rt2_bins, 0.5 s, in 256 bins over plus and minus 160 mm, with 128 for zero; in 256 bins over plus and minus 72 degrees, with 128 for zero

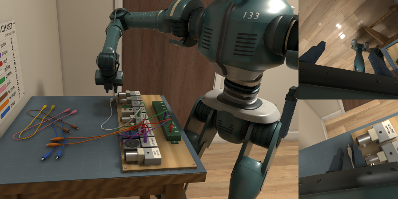R 211 -457 59, -45 -45 -77, -70 72 -1, 26. L 379 334 227, 0 0 -100, 0 -100 0, 110. Base. Camera 862 368 444, -68 -63 -37, -69 72 5

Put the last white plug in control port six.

0 129 128 96 128 128 128 218 128 128 128 128 128 128 0 128 128 128
